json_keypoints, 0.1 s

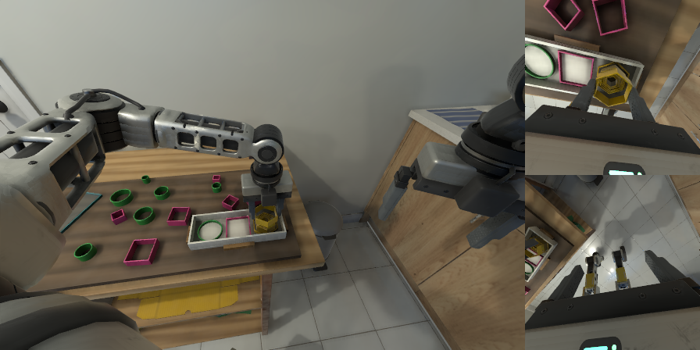R 378 -129 1040, 0 0 -100, 0 -100 0, 110. L 414 153 882, 0 0 -100, 52 -85 0, 57. Base. Camera 117 34 1290, 69 30 -66, 40 -92 0
{"right": {"points": [377.5, -129.1, 1159.5, 377.6, -64.0, 1039.5, 377.6, -194.0, 1039.5]}, "left": {"points": [413.7, 153.2, 1001.6, 433.7, 120.2, 881.6, 393.7, 186.2, 881.7]}, "base": [0.0, 0.0, 0.000]}

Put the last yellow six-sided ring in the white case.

{"right": {"points": [377.4, -129.1, 1159.1, 377.4, -64.0, 1039.2, 377.4, -194.0, 1039.1]}, "left": {"points": [413.6, 153.6, 999.8, 432.4, 122.8, 879.8, 395.0, 184.6, 879.8]}, "base": [-0.2, 0.0, 0.000]}
